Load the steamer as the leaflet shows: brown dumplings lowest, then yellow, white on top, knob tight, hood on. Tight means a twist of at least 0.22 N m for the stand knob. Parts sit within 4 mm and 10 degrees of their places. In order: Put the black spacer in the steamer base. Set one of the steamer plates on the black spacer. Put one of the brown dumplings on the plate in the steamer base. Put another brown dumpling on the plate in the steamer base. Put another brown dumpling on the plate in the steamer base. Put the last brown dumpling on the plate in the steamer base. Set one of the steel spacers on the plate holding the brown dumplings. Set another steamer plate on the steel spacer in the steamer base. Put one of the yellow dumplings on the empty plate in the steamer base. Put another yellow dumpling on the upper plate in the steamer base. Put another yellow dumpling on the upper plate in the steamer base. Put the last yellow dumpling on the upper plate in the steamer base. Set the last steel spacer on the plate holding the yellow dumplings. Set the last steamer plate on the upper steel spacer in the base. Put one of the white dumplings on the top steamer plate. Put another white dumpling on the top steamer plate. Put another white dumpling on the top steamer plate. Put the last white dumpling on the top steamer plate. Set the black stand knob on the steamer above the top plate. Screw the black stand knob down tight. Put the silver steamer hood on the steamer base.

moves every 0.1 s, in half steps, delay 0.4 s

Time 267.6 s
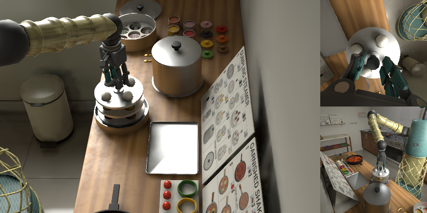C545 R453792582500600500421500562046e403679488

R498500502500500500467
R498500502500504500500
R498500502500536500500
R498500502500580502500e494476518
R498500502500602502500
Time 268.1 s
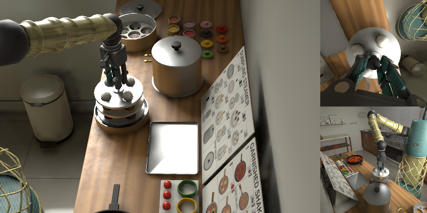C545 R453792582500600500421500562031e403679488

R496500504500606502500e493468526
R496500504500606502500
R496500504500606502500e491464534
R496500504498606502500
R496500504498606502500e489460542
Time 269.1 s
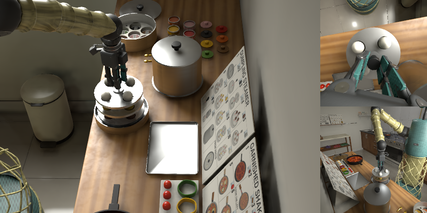C545 R453792582500600501557499582031e399663501

R498500504498606502500
R500500504498606502500e482470568
R500500504500608502500
R500500502500608502500
R502500502500606502500
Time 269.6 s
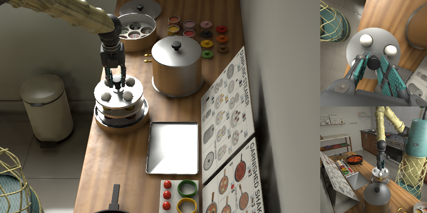C545 R453792582501600500600499495031e394651517

R502500502500606502500
R502500502500606500500
R502500500500606500500
R502500500500606500500e480492571
R502500500498606500500
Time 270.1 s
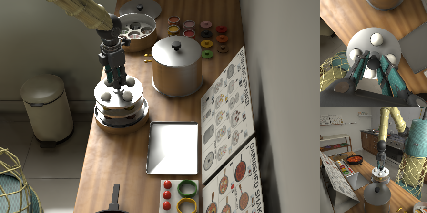C545 R453792582500600500548500412031e388643537

R502500498498606500500
R502500498498606500500
R502500498498606500500
R502500496498606500500
R502500496496604500500e476516581
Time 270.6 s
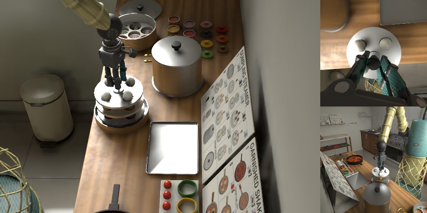C545 R453792583500600500451500413031e382640557

R502500496496600502500
R502500496498596502500
R502500496498594500500e487516548
R502500496498592502500e497508520
R502500496500580502500e498504508
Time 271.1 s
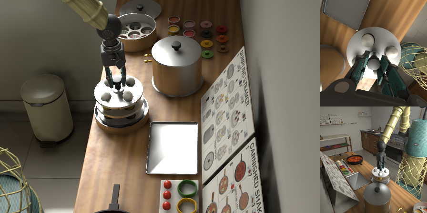C545 R453792583500600501400500495031e376642577

R502500496500544500500e500502502
R502500496500514500500
hold
hold
R502500496500498500515
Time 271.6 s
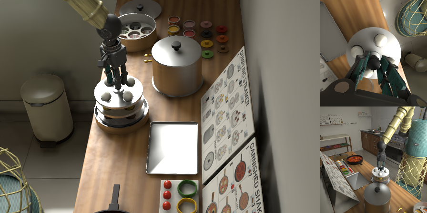C545 R453793583500600500432500573031e372645588

hold
hold
hold
R498498502500486500500
R498498502500448500500
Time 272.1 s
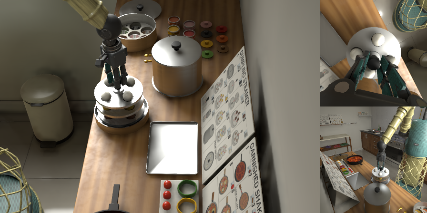C545 R453793583500600500437500577034e372645588

R500500500500414500500
R500500498500402500500e524484427
R500500500500400500500
R498500502500400500500
R498500502500398500500
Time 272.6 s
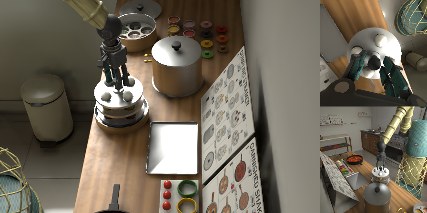C545 R453792583500600500424500565046e374644584

R498500502500398500500e524496423
R500500500500400500500
R500500500500402500500
R498500502502400500500
R498500502502400500500
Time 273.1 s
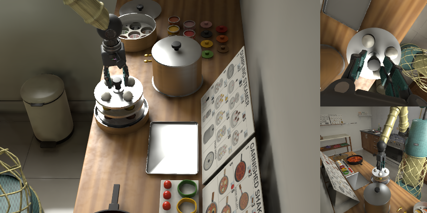C545 R453793583500600500403500474046e380641565

R500500500500400500500e522514425
R500498502500400500500
R498498502500400500500
R498500502500400500500
R498500502502400500500e524530425
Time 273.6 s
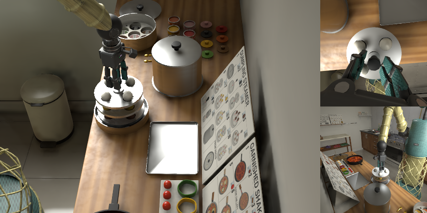C545 R453793583500600500467500406046e386642545

R500500500502400500500
R500500500500400500500e520536429
R498500502500400500500
R498500502502400500500
R498500500502400500500
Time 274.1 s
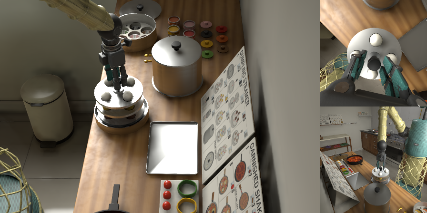C545 R453792583500600500559500419046e392648525

R498500500500400498500e517542446
R500500502500400498500
R500500502502400500500
R500500502502400500500
R498500500500400500500
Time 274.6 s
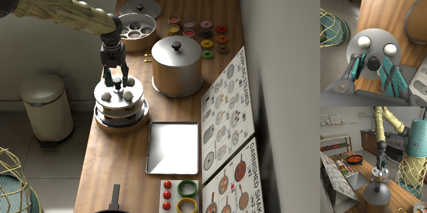C545 R453792583500600500600500503046e397658508

R498500500500400500500e511540464
R500500502502400498500
R500500500502400498500
R498500500500400500500e507534474
R498500502500398500500
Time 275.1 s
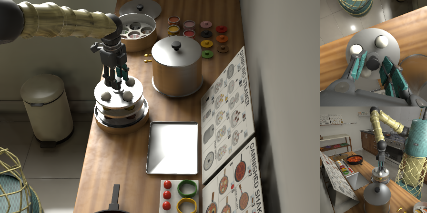C545 R453793582500600500554500584046e401669496

R500500502500398500500
R500500500500398500500e505532480
R498500500502412500500
R500500500502452500500
R500498502500486500500
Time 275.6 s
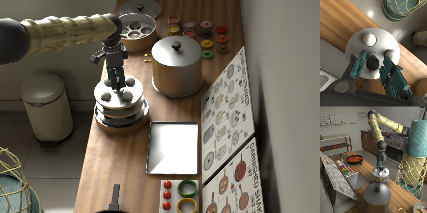C545 R453793583500600500461500592046e403679488

hold
hold
hold
R500500500500500500460
R500500500500500500460
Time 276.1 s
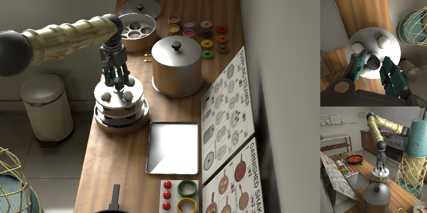C545 R453793582499600500415499553046e404684485

R498500502500500500460
R498500502500500500467
R498500502500502500500
R498500502500532500500
R498500502500574500500e496482510
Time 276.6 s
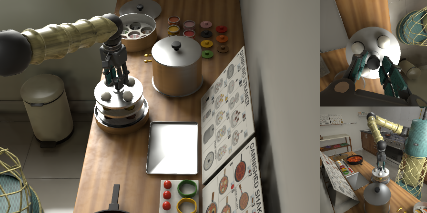C545 R453793582500600500415500553033e404684485

R496500502500596500500
R496500502500604500500e494472518
R496500502498604502500
R496500502498604502500e495470526
R496500504500604502500
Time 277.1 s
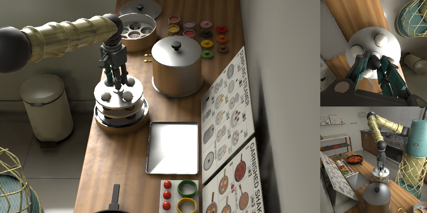C545 R453793582500600500440500580031e403680487

R496500504498604502500
R496500504498604502500e493462536
R496500504498604502500
R496500504498604502500e491462542
R498500504498604502500
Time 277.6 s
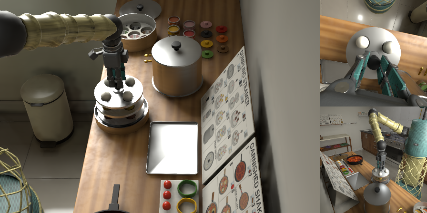C545 R454793582500600501524499597031e402673492

R498500504498604502500
R498500506498606504500e487462554
R500500506498604504500
R500500504500604502500
R500500504500604502500e484466560
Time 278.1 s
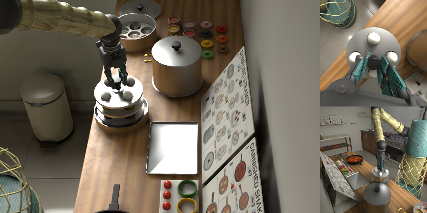C545 R453793582501600501594499533031e399662502

R502500502500604502500
R502500502500604502500
R502500502500604500500e482472568
R502500502498606500500
R504500500498604500500
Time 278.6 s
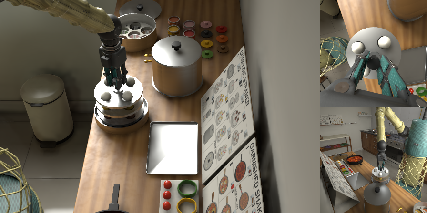C545 R453793582500600500580500439031e394651518

R504500500498604500500
R504500498498604500500e478484577
R504500498498604500500
R504500498496604500500
R504500496496604500500e476496583
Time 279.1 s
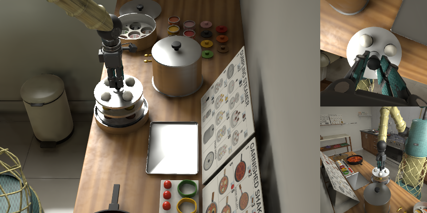C545 R453793583499600500493500400031e389644537

R504500496496604500500
R504500496496604502500
R504500496496604502500
R502500496496604502500e478512579
R502500496498604502500
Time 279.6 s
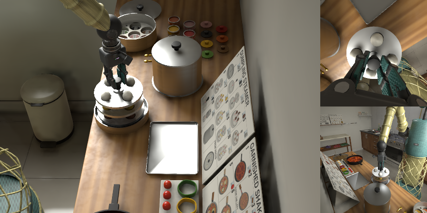C545 R453793583500600502413501451031e383641557

R502500494498604502500
R502500494498604502500
R502500496498600500500e485516548
R502500496498594500500e496504512
R502500496500574500500e500500502
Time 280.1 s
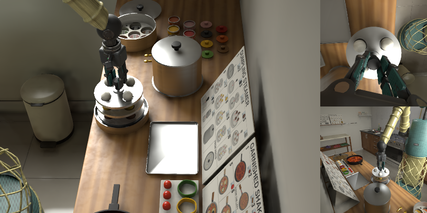C545 R453793583500600501411500546031e376642577

R502500496498538500500
hold
hold
R500500498500498500515
hold
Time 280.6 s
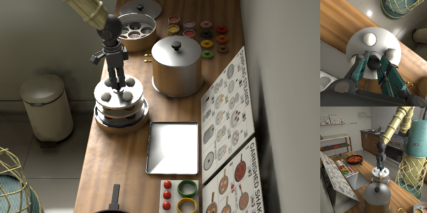C545 R453793583500600501479499598031e373645587

hold
hold
R500500500498496500500
R500500500498460500500e509490470
R500500502500420500500
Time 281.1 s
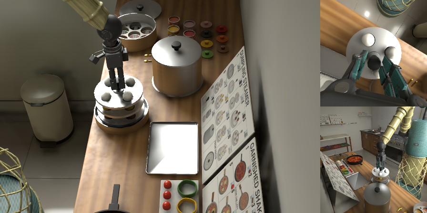C545 R453793583500600501483499599046e373645587

R500498498502402500500
R498498498502398500500
R498500502500398500500
R498500504500396500500e524494425
R500500502500396500500
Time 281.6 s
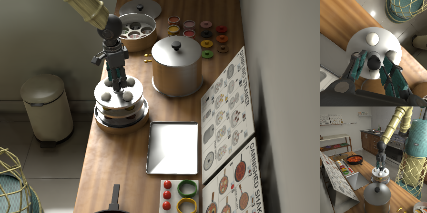C545 R453793583500600500454500589046e375644581

R500500498502398500500
R498500500502398500500e524504421
R498500502500398500500
R498500502500398500500
R500498502502398500500e524514421
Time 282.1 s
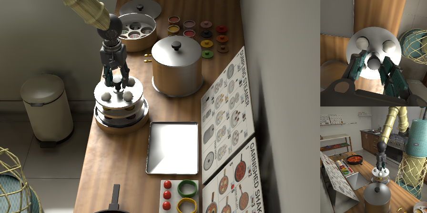C545 R453793583500600500400500509046e381641561

R500498502502398500500
R500500500500398500500e524524423
R498502502500398500500
R498500502502398500500
R498498500502398500500
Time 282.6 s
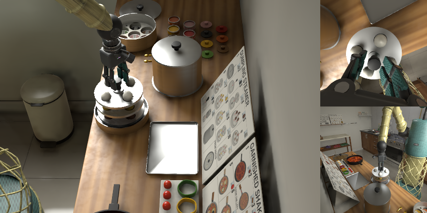C545 R453793583500600500437500422046e388643541

R498500500500398498500e520536431
R500502502500398498500
R500500502500398500500
R498500500500398500500
R498498500502398500500e517544442
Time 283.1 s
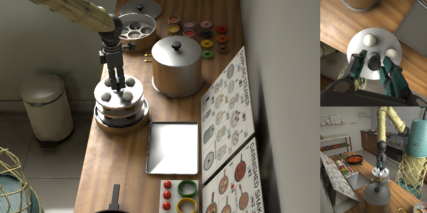C545 R453793583500600500531500405046e394650521

R498500500502398500500
R500500500502398500500
R500500502500398500500e513542458
R500500502500398498500
R498500502502398498500
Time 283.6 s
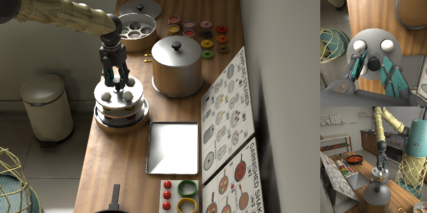C545 R453793583500600500596500473046e399661504

R498500502502396500500e509540468
R500500500500396500500
R500500500500398498500e507534474
R498500502500398498500
R498500500500398500500e505532478
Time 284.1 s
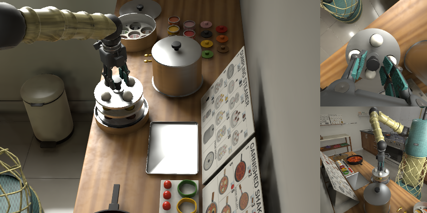C545 R453793583500600500576500565046e402672493

R500500502502398500500
R502500500502398500500
R500500500500398500500e506528484
R498498502500402498500
R498500502500436498500
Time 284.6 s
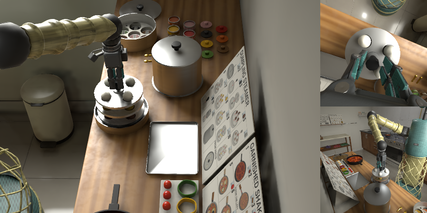C545 R453793583500600500487500599046e404681486

R498500502500476500500
hold
R500498500
R500498500500502500460
R500500500500502500460
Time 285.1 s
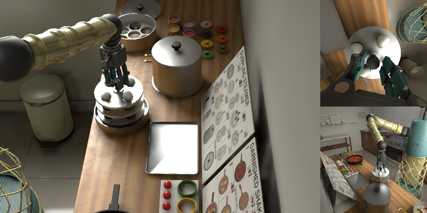C545 R453793583500600500416500555046e405687483

R500500500500500500460
R498500502500500500468
R498500502500506500500
R498500502500540500500e500498502
R498500502500580502500
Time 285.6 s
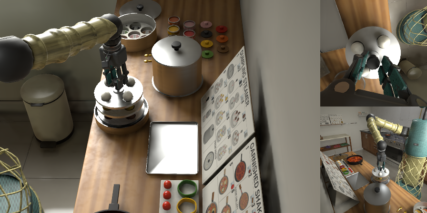C545 R453793582500600500415500553032e405687483

R498500502500598502500
R496500502500602502500e494474514
R496500502500604502500
R496500504500604502500e496476518
R496500504500602502500
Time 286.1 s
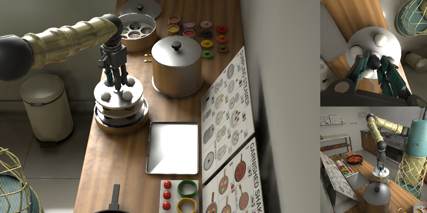C545 R453793582500600500436500577032e404686484

R496500504500602502500e495470524
R496500506500604502500e495470526
R496500506498604502500
R496500506498602502500e493466534
R498500506498602502500
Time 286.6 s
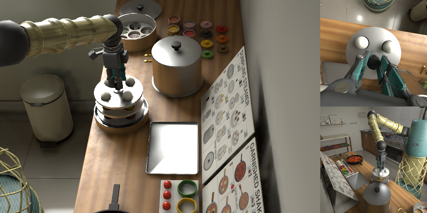C545 R454793582500600500528500596032e403678488

R498502506500602502500e493464540
R498502506500604502500
R500502506500604502500e491464546
R500502506498602502500
R502502506500602502500e487464552
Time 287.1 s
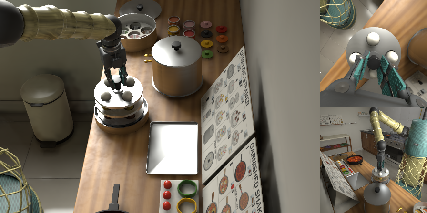C545 R453793582501600500595499530031e400668496

R502502506500604502500
R502502504500604502500e484464560
R504502504500604500500
R504502504500604500500e482466566
R504502502498602500500
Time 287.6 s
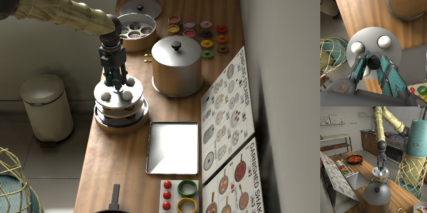C545 R453793582500600500578499438032e397657509

R504502502498602500500e480472573
R504502500498604500500
R504502500498604500500
R504502500496604500500e478480583
R504502498496604500500
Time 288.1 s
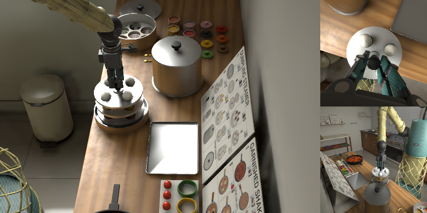C545 R453793583499600500491500400031e392648527

R504502498496602500500
R504502498496602502500e476494583
R504502496496604502500
R504502496498604502500
R502502496498604502500e480504577
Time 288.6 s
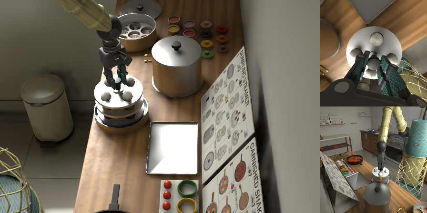C545 R453793583500600501412501453031e386642546

R502500496498604500500
R502500496498602500500
R502500496498602500500e476516581
R502500496498598500500
R502500496498564500500
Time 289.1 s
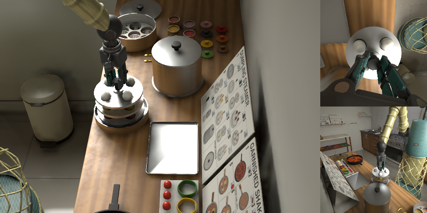C545 R453793583500600501412499547031e380641566

R502500498496524500500
hold
hold
R502500496498500498515
hold
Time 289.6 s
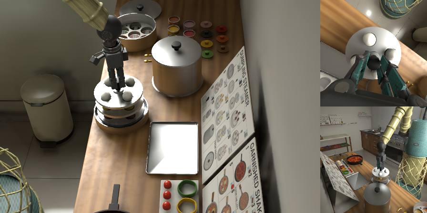C545 R453793583500600501478499597031e374644584

R502500498
hold
R500500502498494500500
R498500502500460500500e511492468
R498500500500420500500
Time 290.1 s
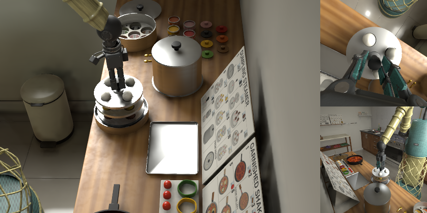C545 R453793582500600501480499598046e374645585

R500500498500400500500
R500500500500398500500e524488421
R498498504500398500500
R498498502500398500500
R498500500500398500500
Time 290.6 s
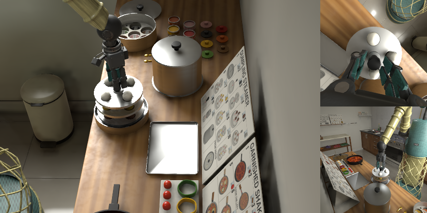C545 R453794583500600500451500587046e376643579

R498502500500398502500e528504419
R500500502500398502500
R500500502502398500500
R498500502502398500500
R498498502500398500500
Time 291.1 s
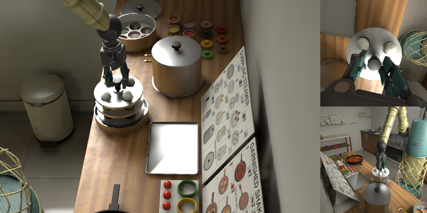C545 R453793583500600500400500507046e382641560

R500500500500398500500e524522421
R500502500502398500500
R500500500502398500500
R498498502500398500500
R498500502500398500500e520534431
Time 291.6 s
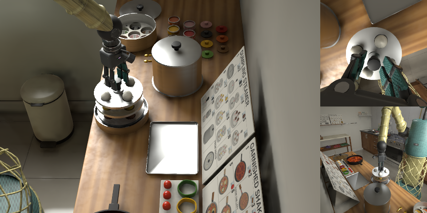C545 R453793583500600500440500420046e388644539

R498500502500402500500
R500500500502438500500
R500500500502478500500
hold
hold
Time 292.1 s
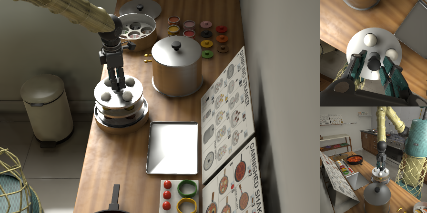C545 R453793583500600499534500406046e395652519

hold
hold
hold
R498502500
hold
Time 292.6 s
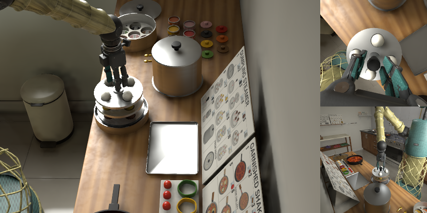C545 R453793583500600500559500419046e396655514

hold
hold
R500498500500500500460
R500498502500500500460
R500500502500500500460
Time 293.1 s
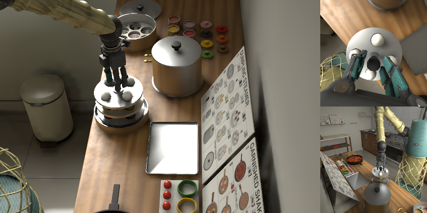C545 R453794582500600500558500419046e396655514

R500500500500500500490
R500502500500500500490
R500502500500500500490
R500504500500520500500e500496510
R500504500500564500500
R500504500498576500500e487476546
R500504502498544500500
